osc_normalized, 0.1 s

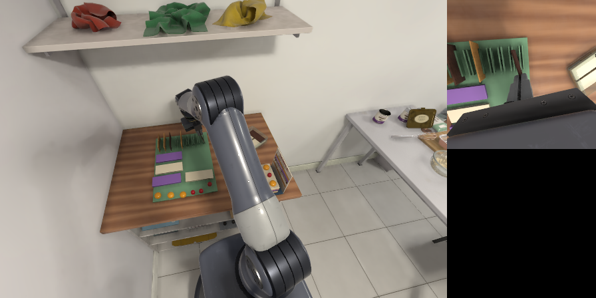R 666 72 101, 16 -16 -97, 12 -97 19, 3. Base. Head -16 50. Camera 16 133 741, 62 -17 -77, -27 -96 0

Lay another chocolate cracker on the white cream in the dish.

[-0.047, -0.168, -0.004, -0.071, -0.011, 0.081, 0.89, 0.000, 0.000, 0.000, 0.000, 0.000]
